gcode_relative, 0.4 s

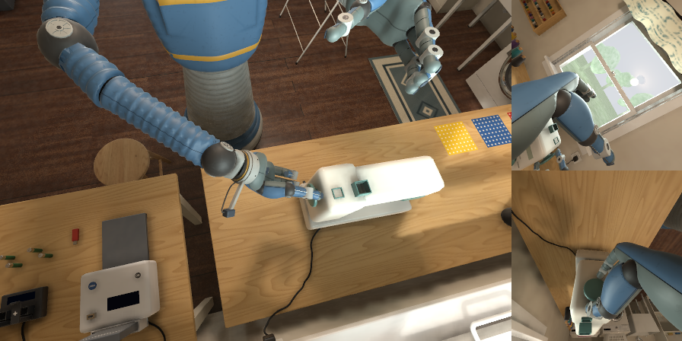R 853 178 1011, 39 91 -12, -30 0 -96, 52, tips 26 21 198, 26 129 200, 11 70 120, -19 64 106. L 689 273 1386, 79 -61 5, -61 -79 0, 154, tips 26 17 196, 37 -167 199, 7 -168 200, -22 -169 194. Camera 998 -54 1722, -33 12 -94, 22 97 5

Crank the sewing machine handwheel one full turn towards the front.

T1 G91 G1 X-0.5 Y1.3 Z0.7 A-0.4 B5.5 C-1.2 S26.4
T1 M100 (thumb) 0.9 13.7 0.0
T1 M100 (index) 1.0 -13.9 0.0
T2 G91 G1 X-0.1 Y0.4 Z0.0
